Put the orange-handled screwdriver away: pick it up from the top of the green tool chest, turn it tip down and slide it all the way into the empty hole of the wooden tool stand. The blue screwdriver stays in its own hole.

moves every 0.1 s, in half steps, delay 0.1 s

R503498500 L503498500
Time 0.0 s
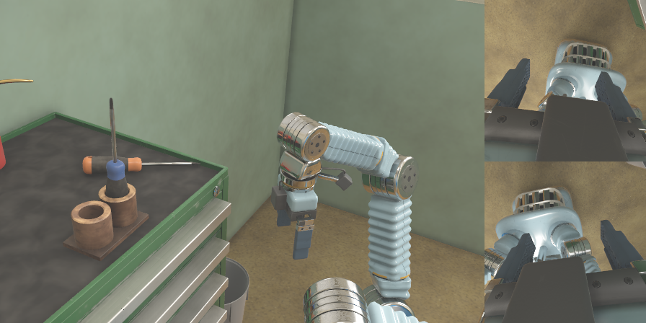C530 R531663452500600500476500597094e587646490 L530665347500600500476500597094e598647347

R503494500 L503492500
R500482500e497486500 L500482500e498486501
R500468500e500468500 L500468500e500468500
R503456500e500458500 L503456500e500458500
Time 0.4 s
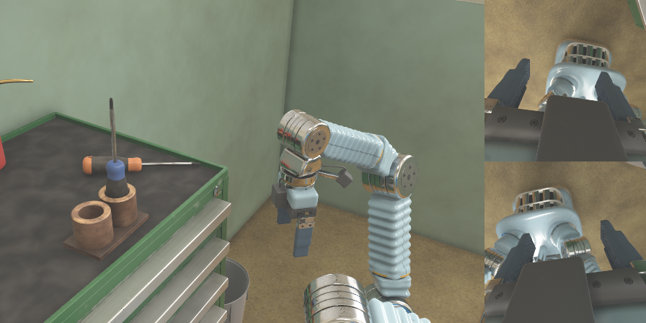C530 R531661452500600500476500597094e587645490 L530663347500600500476500597094e598646348

R503446500e494458499 L503446500e495458504
R500446500e493458498 L500446500e494458505
R500450500e497456500 L500450500e498456504
R503452500e500456500 L503452500e501456502
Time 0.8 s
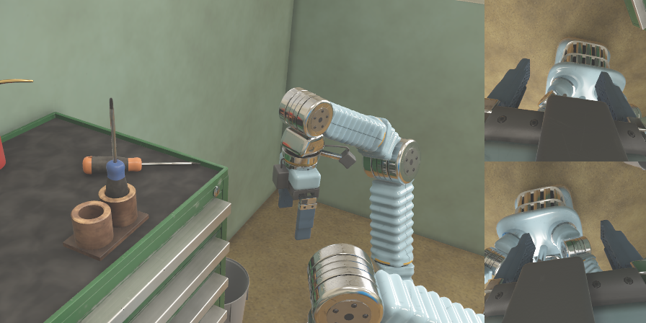C530 R531650451500600500476500597094e586635490 L530652347500600500476500597094e597637348

R503452500e500456500 L503452500e500456500
R503452500e500456500 L501452502e499456498
R501454502e500456500 L501454502e499456498
R501454502e500458500 L502454499e499458498
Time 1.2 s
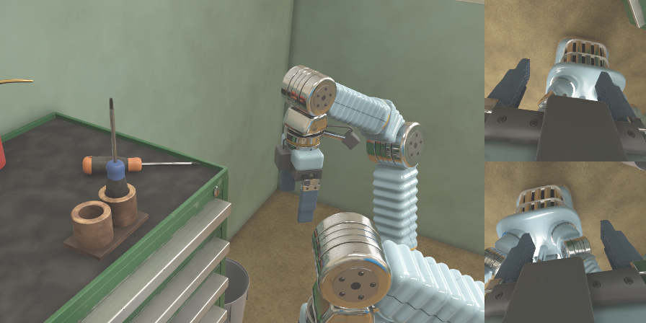C530 R531640452500600500476500597094e586625490 L530642347500600500476500597094e597627349

R502458499e500458500 L502456499e499458496
R502466499e506458501 L503466500e505458493
R503480500e507472502 L501480502e506472495
hold
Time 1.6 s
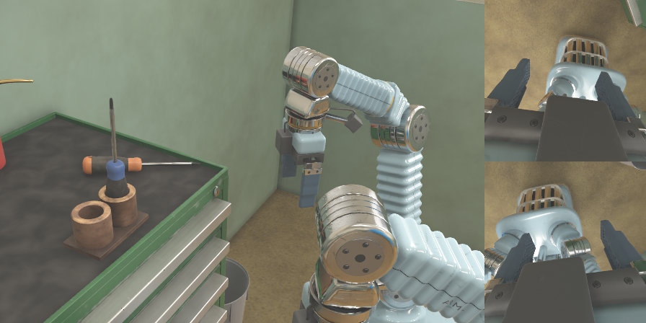C530 R531632452500600500476500597094e587616490 L530634347500600500476500597094e598618348

hold
hold
hold
hold
R489490499500500503461
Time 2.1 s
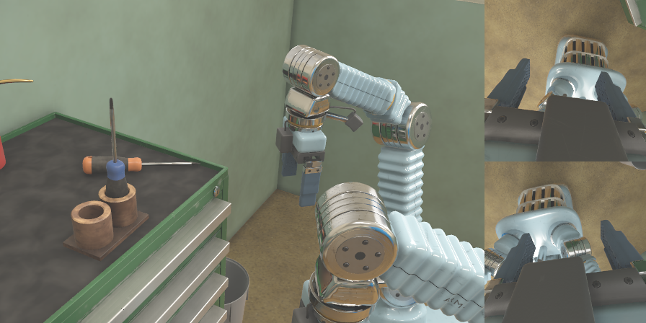C530 R531632452500600500476500597094e587615490 L530634347500600500476500597094e598616347

R473482499499500508500
R449470500498502517500
R428458500497504525500
R412456500496504529500
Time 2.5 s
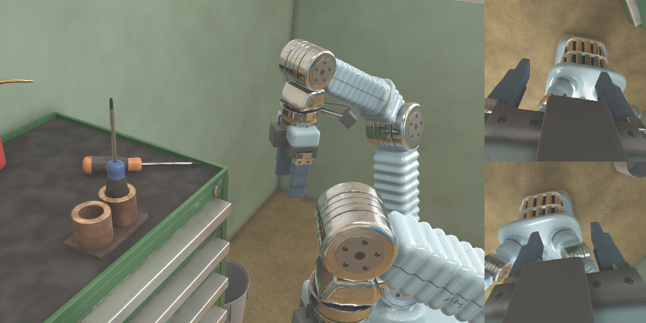C530 R525629451494600499476499597061e583615490 L530634347500600500476500597094e598616347

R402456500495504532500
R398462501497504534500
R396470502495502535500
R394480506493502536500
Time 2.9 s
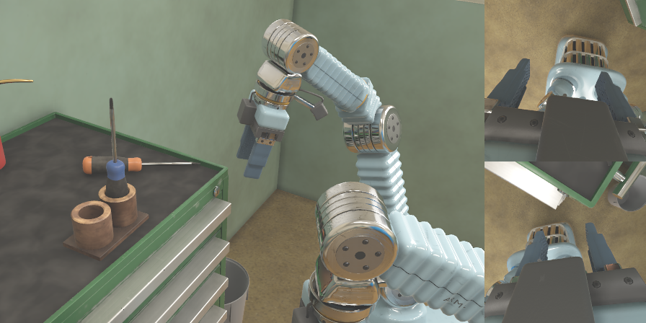C530 R504620451472596497480497598055e570617487 L530634347500600500476500597094e598616347

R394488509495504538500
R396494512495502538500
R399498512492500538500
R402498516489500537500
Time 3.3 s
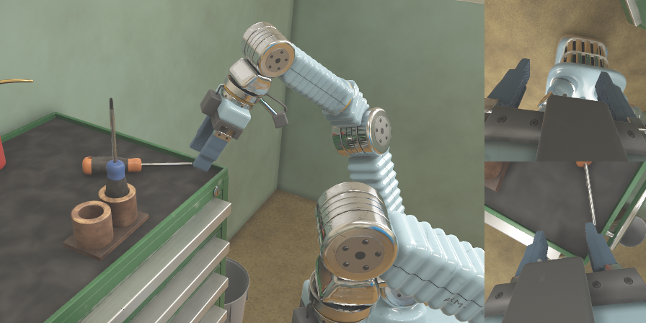C530 R481618453448585493482497598055e566618487 L530634347500600500476500597094e598616347

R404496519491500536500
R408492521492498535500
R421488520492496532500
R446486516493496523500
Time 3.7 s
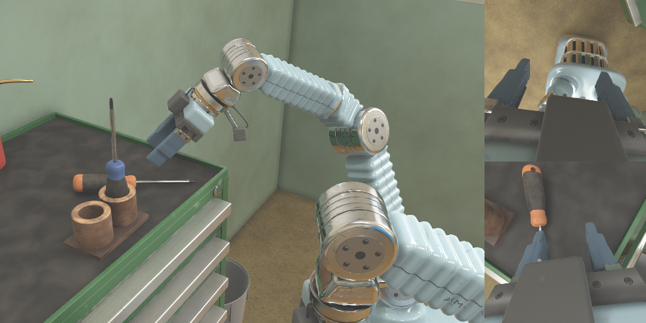C530 R460618456429569488482499598055e565619489 L530634347500600500476500597094e598616347

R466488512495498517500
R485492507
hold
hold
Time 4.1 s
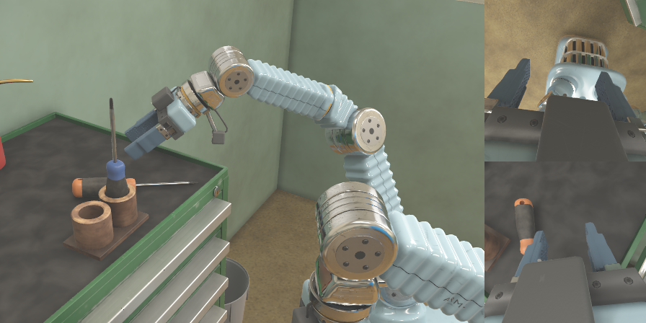C530 R451617459421560484480500598055e564620491 L530634347500600500476500597094e598616347

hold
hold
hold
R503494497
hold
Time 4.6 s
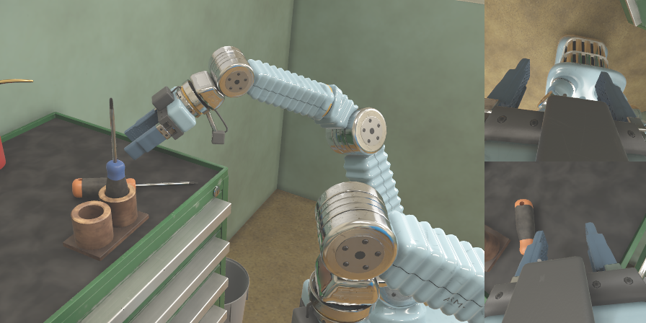C530 R451617459421559484481500598055e564620491 L530634347500600500476500597094e598616347

hold
R503496500
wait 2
R502496490
R502496477501498502500
R501496458501496502500
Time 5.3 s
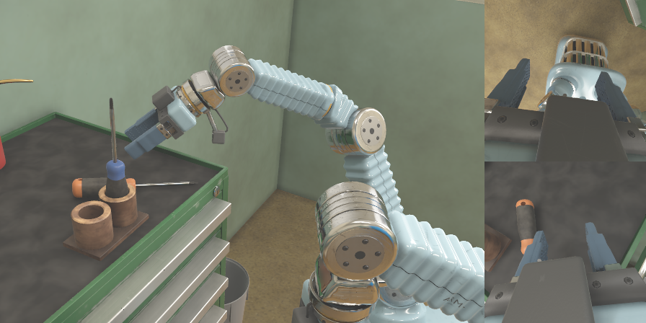C530 R452616458421559484480500598055e564620490 L530634347500600500476500597094e598616347

R501496445500496500500
R501498435499496498500e469508484
R502498436e468510482
R503498453500498497500e475508482
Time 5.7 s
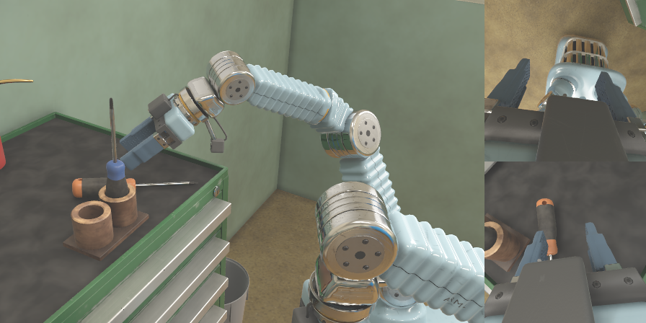C530 R451616447422559482478500597055e560621488 L530634347500600500476500597094e598616347

R504496471
R503496487
R502496496
hold
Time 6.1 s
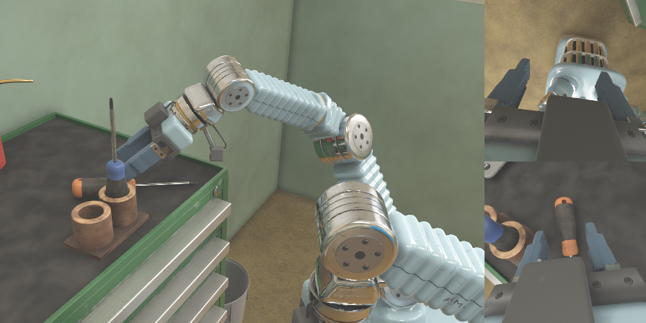C530 R452616440423561482477500597055e557622485 L530634347500600500476500597094e598616347

hold
R497502500500500497500
R490506498501500494500
R478514495502500490500
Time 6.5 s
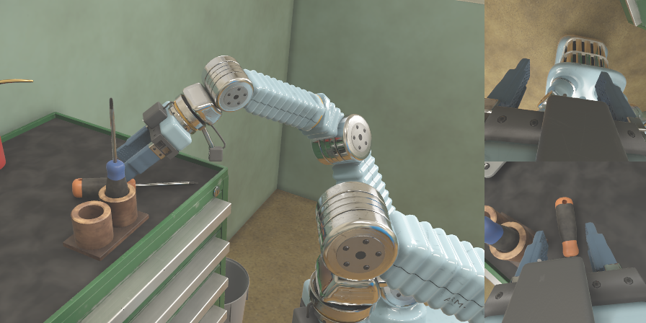C530 R451617439423562482477500597055e556622484 L530634347500600500476500597094e598616347

R467520494504500486500
R460526492505500483500
R462530492503500485500
R474526493502500490500
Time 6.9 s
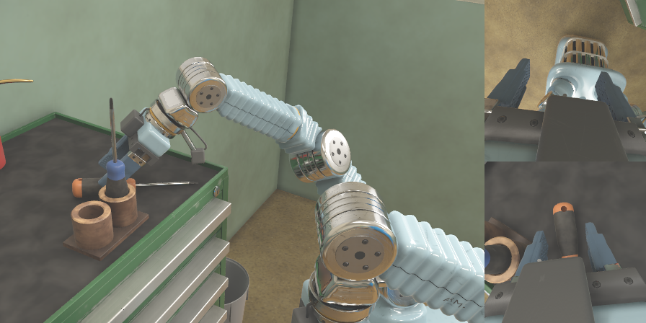C530 R443622438431570483477500597055e545627476 L530634347500600500476500597094e598616347

R483520495503502495500
R493510498
R497504500500500500500
hold
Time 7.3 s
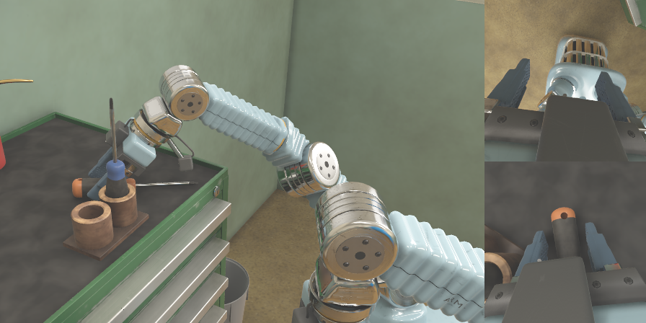C530 R440626437433573485477499597055e538632469 L530634347500600500476500597094e598616347

R501498502
hold
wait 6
R503496500500500500460
R503496500500500500460
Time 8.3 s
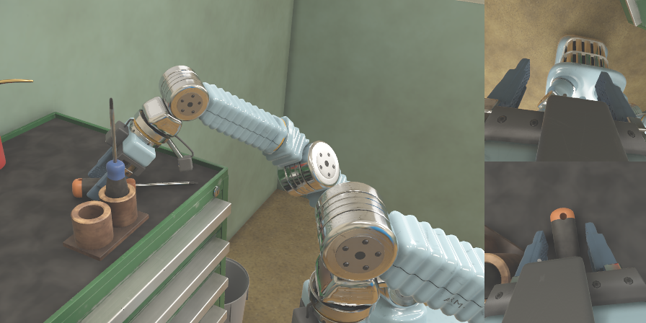C530 R440627437433573484477500597055e538632470 L530634347500600500476500597094e598616347

R501498502500500500460
R501498502500500500462
hold
hold
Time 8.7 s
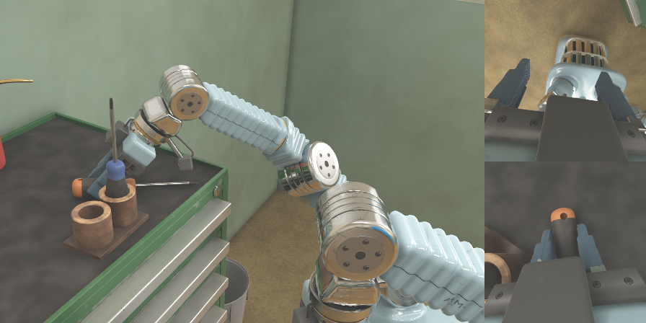C530 R440626437433573484477500597033e538632470 L530634347500600500476500597094e598616347

R504490502
R508476501500502503500
R517454499502506512500
R532434498502512522500
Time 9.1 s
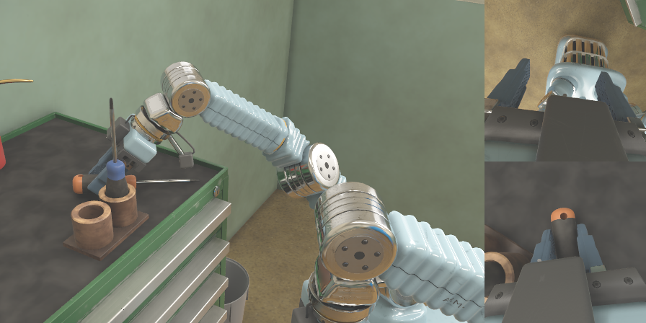C530 R440624437432572485478499598033e538632468 L530634347500600500476500597094e598616347

R542426497501516527500
R547426495501516533500
R546430493501516533500
R545434495500516531500
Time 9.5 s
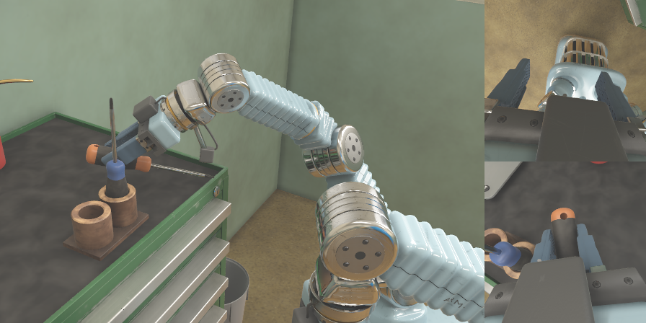C530 R449609436417555495490495599033e550623474 L530634347500600500476500597094e598616347

R545438495500518531500
R545438495499518534500
R543440493499516534500
R541444493499516534500
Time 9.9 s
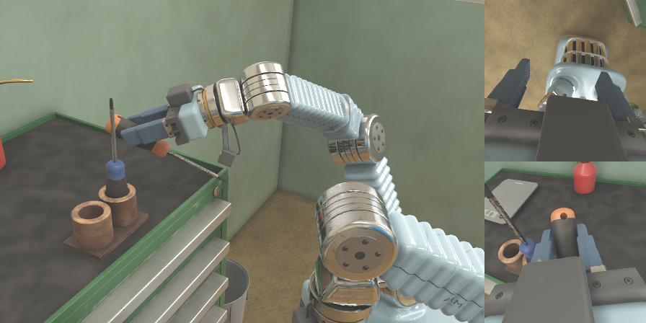C530 R458596435406533506505494600033e562618478 L530634347500600500476500597094e598616347

R541446493499516534500
R541446490498516533500
R538448490498516533500
R537450488498516535500
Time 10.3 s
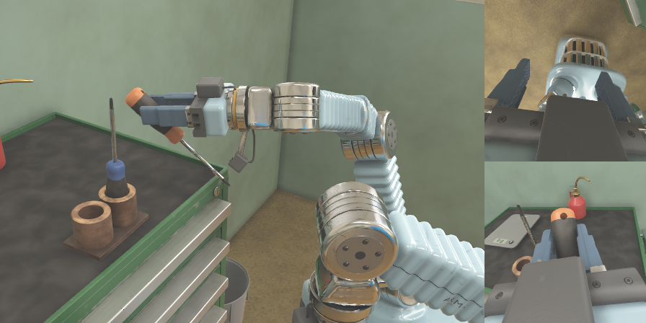C530 R466584433402509518517498598033e568616478 L530634347500600500476500597094e598616347

R534452488498514535500
R531452485498512535500
R527456483498512535500
R523458481496512537500
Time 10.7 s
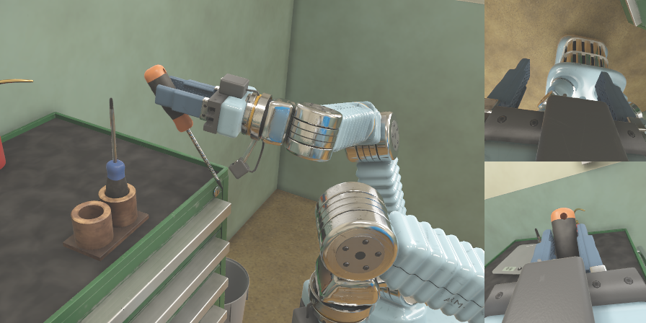C530 R473575430405484528527506596033e569615476 L530634347500600500476500597094e598616347

R518462478498508538500
R510464474499506537500e471508477
R499468470502504537500
R484474464503502536500
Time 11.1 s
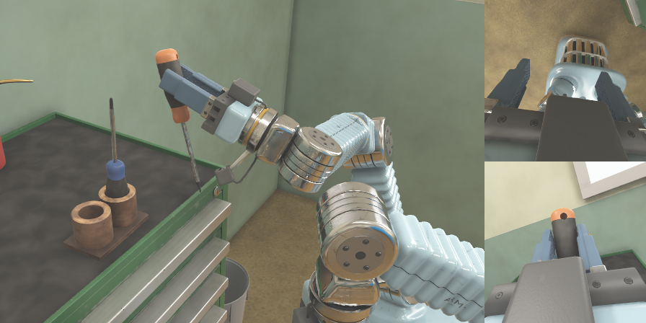C530 R476567424415460533530516594033e565616471 L530634347500600500476500597094e598616347

R462478453508496535500
R437486445514492533500
R420494446519490526500
R417500452523490515500
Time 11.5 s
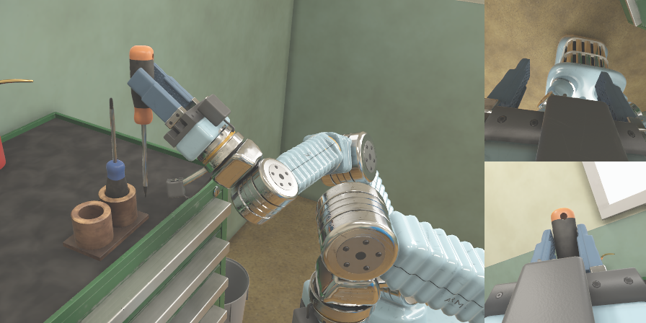C530 R465564414427438527523516596033e555621462 L530634347500600500476500597094e598616347

R428502463519492508500
R449502475514494501500e479520468
R473500489508496501500e496508480
R492496499
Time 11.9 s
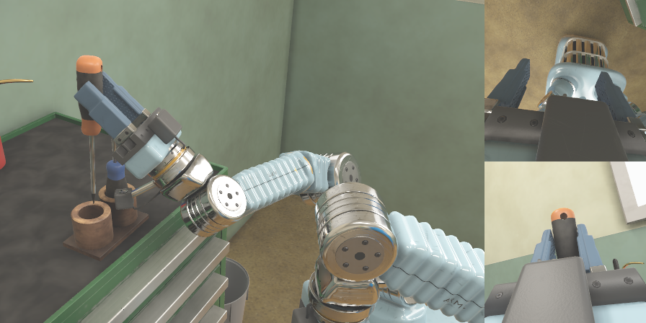C530 R452565406429431516517505598033e546627454 L530634347500600500476500597094e598616347

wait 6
R503496503
hold
hold
hold
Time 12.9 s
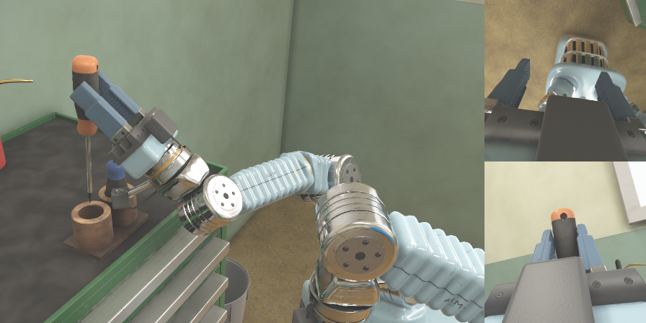C530 R451565406429431515517504599033e546627453 L530634347500600500476500597094e598616347

R501506502
R500518500502504499500
R499534498503510497500
R501546494503516495500
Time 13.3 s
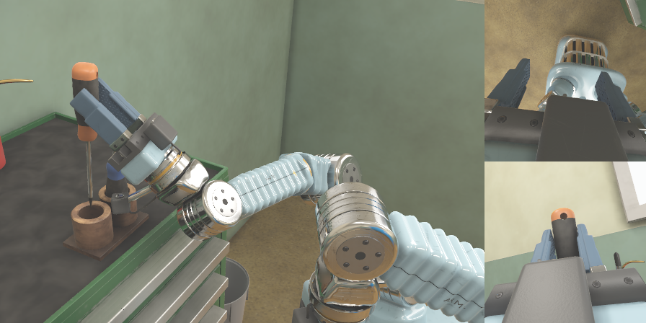C530 R451568406429432516519503598033e546627453 L530634347500600500476500597094e598616347

R509548492503514495500
R518546493502512496500
R514534499
R506524501
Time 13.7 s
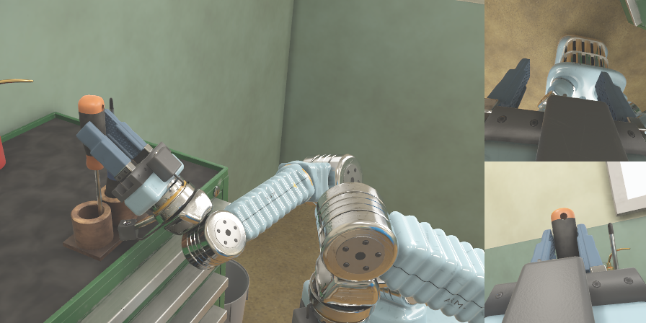C530 R453579404428433521528500596033e546627453 L530634347500600500476500597094e598616347

R501514502
hold
R503498500
hold
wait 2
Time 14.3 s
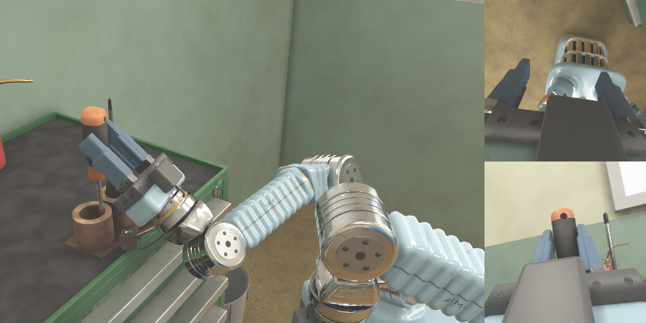C530 R453582404429433521528500596033e546627453 L530634347500600500476500597094e598616347

R503498503500500500526
hold
hold
R501496502
hold
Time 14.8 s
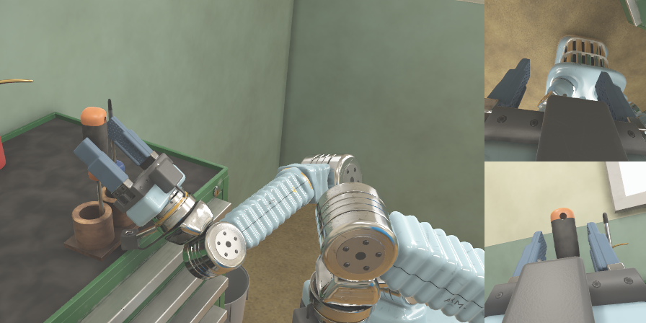C530 R453582404429433521528500596059e546627453 L530634347500600500476500597094e598616347

hold
R508498501
R517498499
R536496499
R557496497
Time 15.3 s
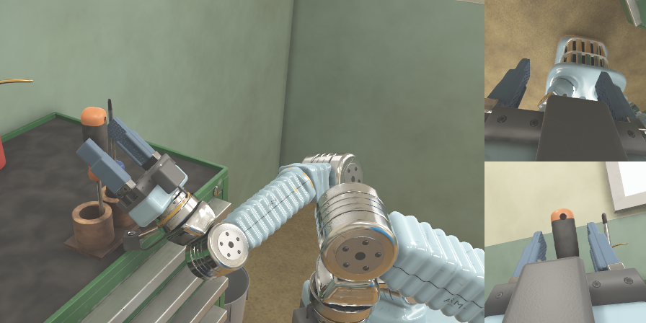C530 R454582404428433521528500596059e547626453 L530634347500600500476500597094e598616347

R576494498
R587494502
R588496503
R582496506
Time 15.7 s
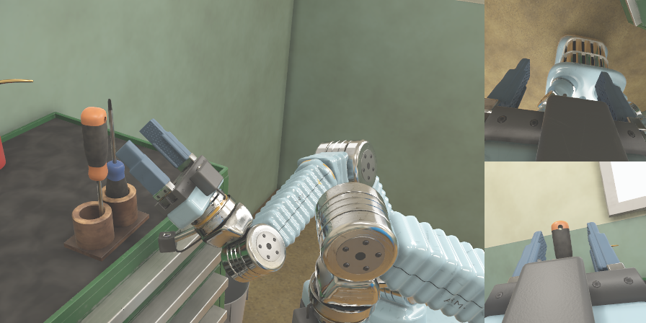C530 R469582403428433521528500596059e555621459 L530634347500600500476500597094e598616347

R563496505
R544496503
R524496501
R510496502
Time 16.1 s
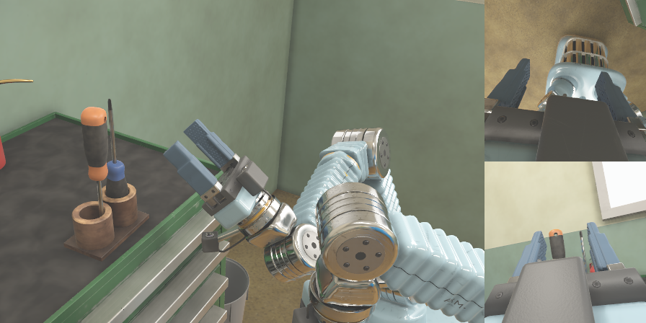C530 R483581404428433521528500596059e561618463 L530634347500600500476500597094e598616347

hold
hold
hold
hold
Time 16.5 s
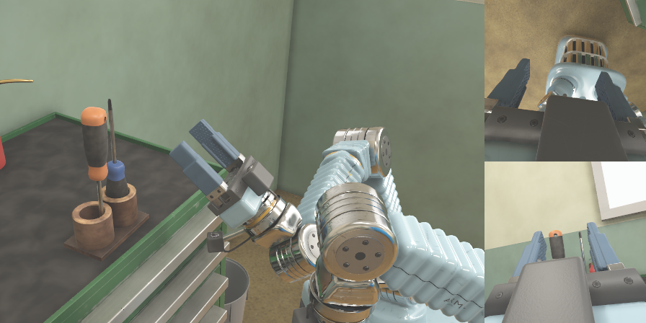C530 R484581404428433521528500596059e562618463 L530634347500600500476500597094e598616347

hold
hold
hold
hold
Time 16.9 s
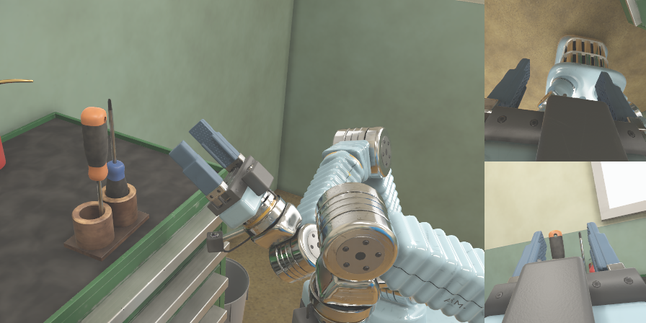C530 R484581404428433521528500596059e562618463 L530634347500600500476500597094e598616347

hold
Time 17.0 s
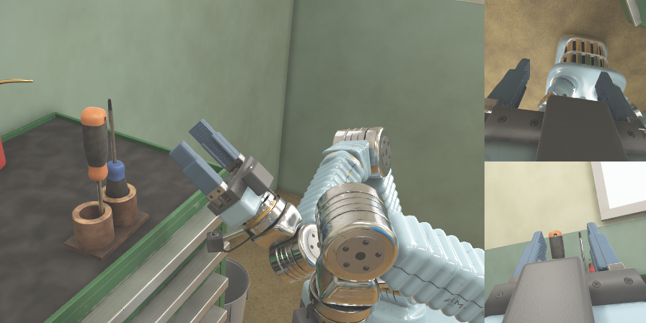C530 R484581404428433521528500596059e562618463 L530634347500600500476500597094e598616347

hold
hold
hold
hold
hold
hold
hold
hold
hold
hold
R503498500
done
